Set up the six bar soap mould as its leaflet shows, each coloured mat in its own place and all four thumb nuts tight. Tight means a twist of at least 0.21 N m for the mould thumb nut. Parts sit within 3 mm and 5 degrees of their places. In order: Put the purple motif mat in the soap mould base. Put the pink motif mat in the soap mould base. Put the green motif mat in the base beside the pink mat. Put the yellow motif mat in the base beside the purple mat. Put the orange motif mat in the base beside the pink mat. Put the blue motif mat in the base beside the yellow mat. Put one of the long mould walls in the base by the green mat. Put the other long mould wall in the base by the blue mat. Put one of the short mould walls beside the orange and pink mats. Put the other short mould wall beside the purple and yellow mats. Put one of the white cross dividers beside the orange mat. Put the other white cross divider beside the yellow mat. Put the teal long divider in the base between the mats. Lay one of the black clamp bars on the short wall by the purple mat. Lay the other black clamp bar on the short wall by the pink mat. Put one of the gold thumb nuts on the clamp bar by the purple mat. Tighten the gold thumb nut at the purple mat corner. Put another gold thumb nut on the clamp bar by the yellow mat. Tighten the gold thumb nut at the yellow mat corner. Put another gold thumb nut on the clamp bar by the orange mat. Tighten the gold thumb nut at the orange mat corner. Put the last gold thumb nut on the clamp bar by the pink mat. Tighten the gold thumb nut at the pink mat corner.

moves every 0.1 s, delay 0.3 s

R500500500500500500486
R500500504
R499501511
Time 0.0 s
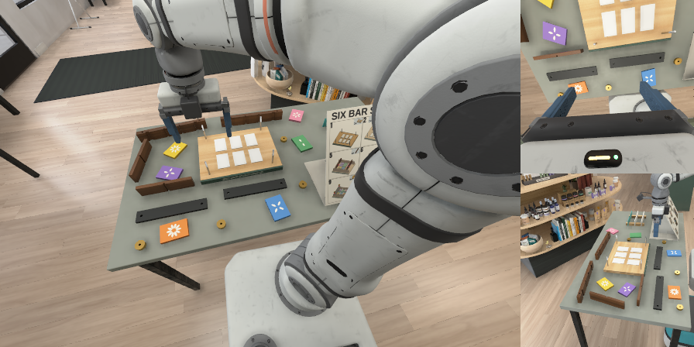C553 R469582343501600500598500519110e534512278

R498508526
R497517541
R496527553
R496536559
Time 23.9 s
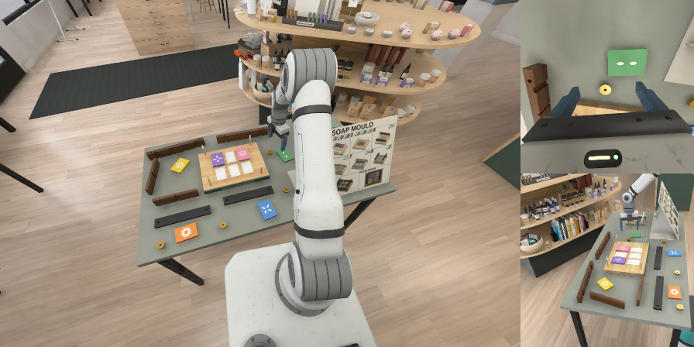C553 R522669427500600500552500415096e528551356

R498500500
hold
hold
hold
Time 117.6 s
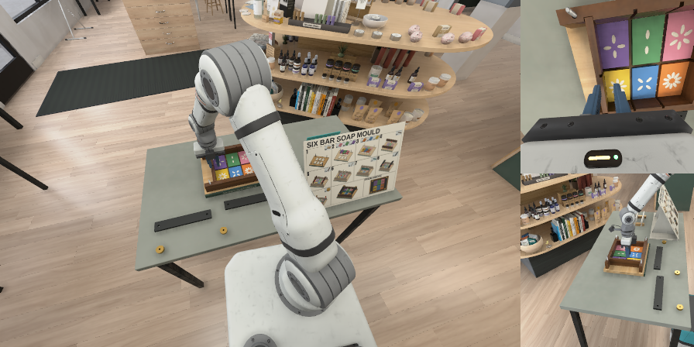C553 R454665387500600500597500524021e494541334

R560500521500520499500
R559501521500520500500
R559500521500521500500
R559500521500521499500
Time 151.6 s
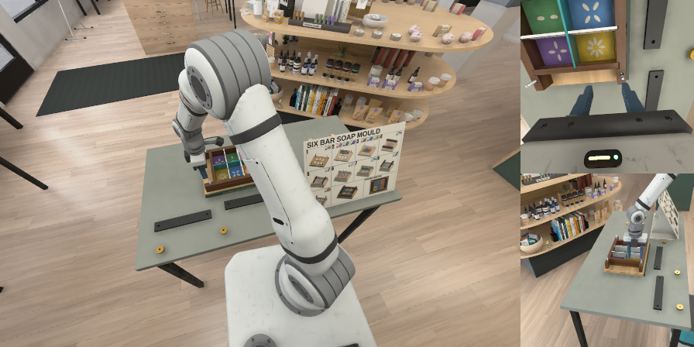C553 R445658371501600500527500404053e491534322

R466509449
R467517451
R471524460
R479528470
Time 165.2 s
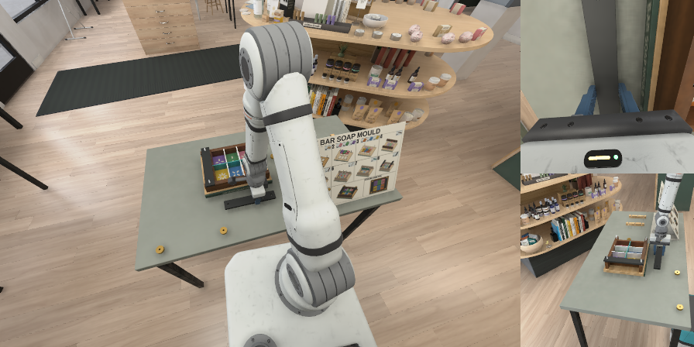C553 R499683358500600500475501597038e509535335

R501458507500508500500
R501462515500517500500
R502467523500525500500
R503478530499532500500
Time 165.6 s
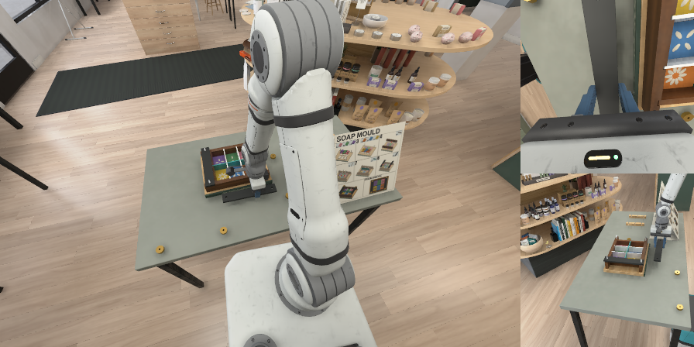C553 R499671358500600500476500597038e514527324

R503489534500537500500
R503497536500539500500
R503499536500539500500
R503499536500539501500
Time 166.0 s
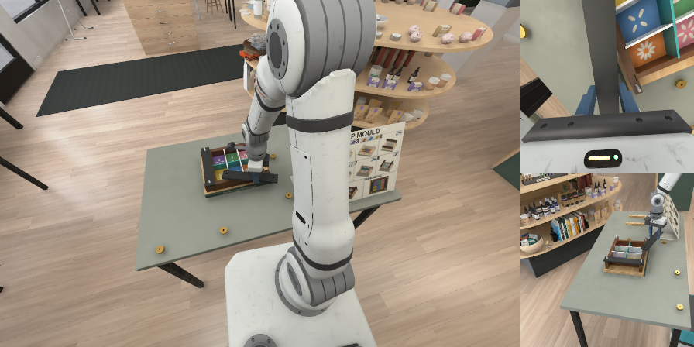C553 R500657367501600499509501600038e519522318

R503499537501540500500
R503500535501539500500
R503500533501537500500
R503501528501530500500
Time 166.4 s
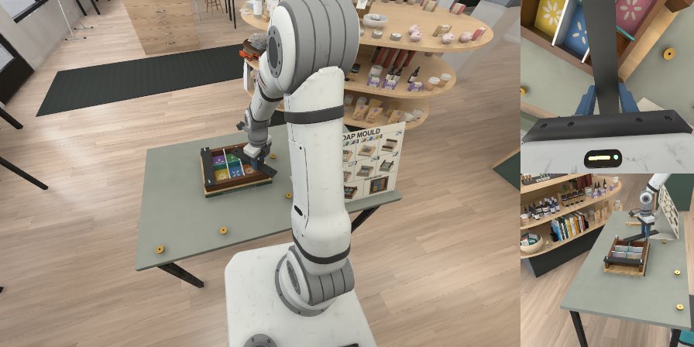C553 R501657384500600499566501575038e519526326

R502504521501522500500
R501507511500513500500
R501508505500506501500
R500505501
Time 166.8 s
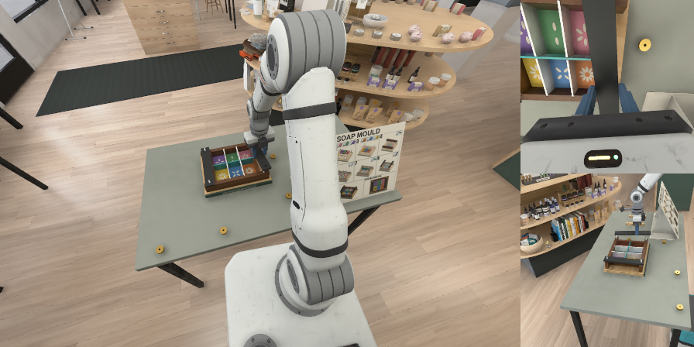C553 R502657396501600499593500536038e519531333

R500502500501501500500
hold
R500499500
hold
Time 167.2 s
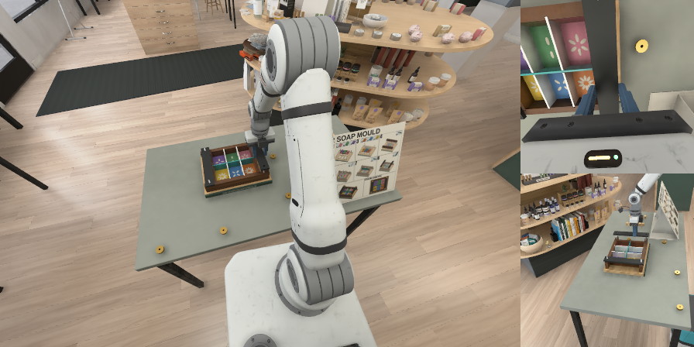C553 R502660398500600499596500527038e519534337

R500500499
R500501498
R500503499
R500504500
R500505500
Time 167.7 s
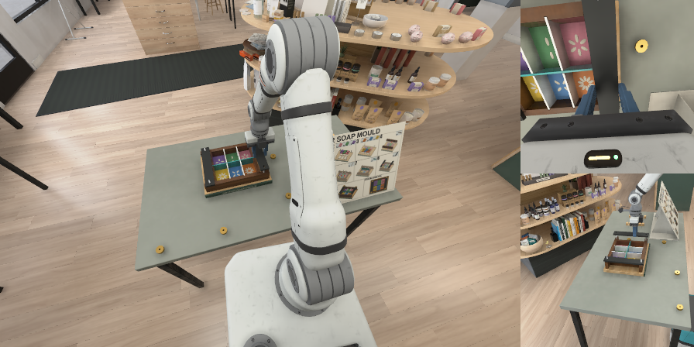C553 R502660399500600500596500527038e519534337

R500506499501500500500
R501506499
R500505500
R500505500
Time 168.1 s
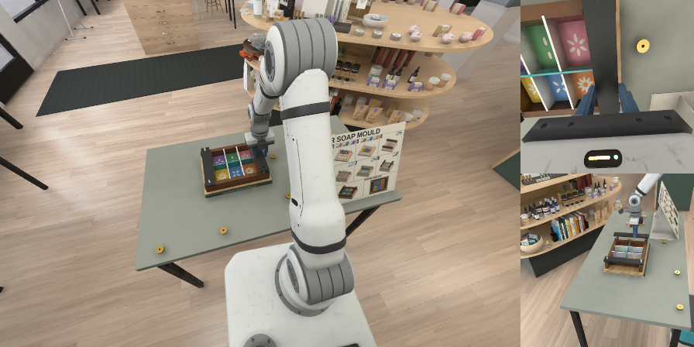C553 R502662398500600499596500527038e518535338

R500505500
R500505500
R500505500
R500505500
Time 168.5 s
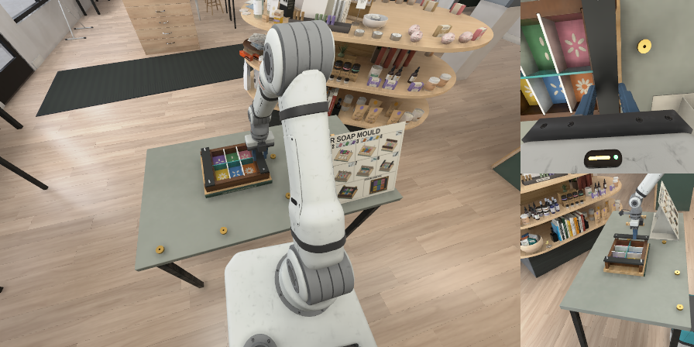C553 R502665398501600500596499527038e518536339

R500505499
R501503499
hold
R500500500
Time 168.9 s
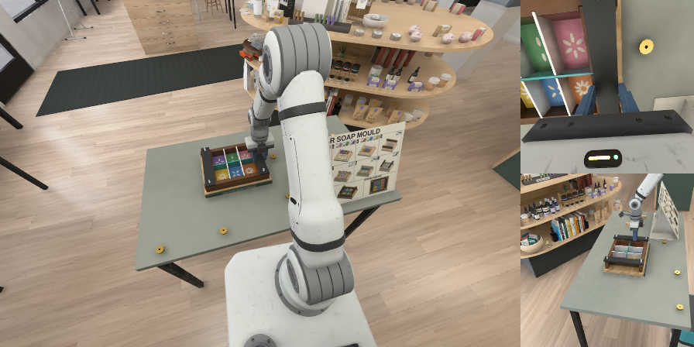C553 R502668398501600500596499527038e517537341

hold
R500499500
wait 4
R500500500500500500514
R500500500500500500505
hold
hold
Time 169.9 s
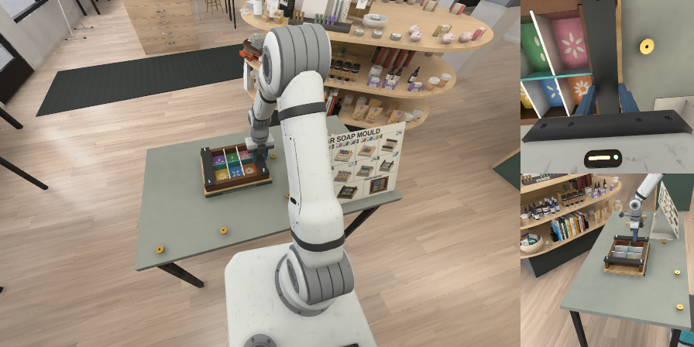C553 R503668398501600500596499527038e517537341

hold
hold
hold
hold
